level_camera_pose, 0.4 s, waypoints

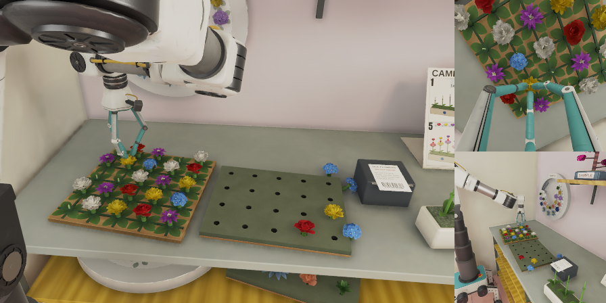R -281 535 870, 0 100 0, -93 0 -36, 10, tips 0 -13 200, 10 5 198, -10 5 199. Base. Camera 604, 0 52 86, 100 -1 0
R430634468500600500407500464010t500500500i500500500m500500500 B500500500

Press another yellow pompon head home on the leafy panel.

R430636467500600500407500464010t500503499i499499501m502499500
